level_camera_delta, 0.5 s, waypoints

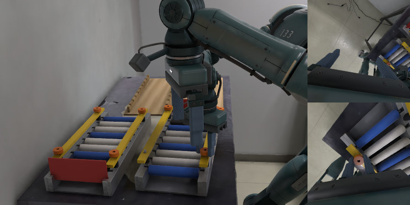R 113 490 924, 0 100 0, -76 0 65, 27. L 44 280 630, 1 100 0, -19 0 98, 110. Base. Camera 590, -2 35 94, 100 6 0

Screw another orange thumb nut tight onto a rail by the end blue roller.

R500500500500627501494 L500500500
